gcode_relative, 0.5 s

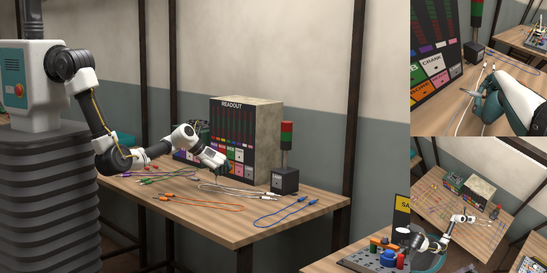R 476 -440 915, 48 7 -87, 14 -99 0, 1, tips 18 35 105, 18 57 107, 6 45 63, -10 43 56, -22 41 51. Base. Camera -968 -1415 1435, 79 58 -21, 59 -81 0

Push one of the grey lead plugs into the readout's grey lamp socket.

G91 G1 X44.9 Y-39.6 Z-37.9 A0.5 B-0.4 C-18.1 S0.0
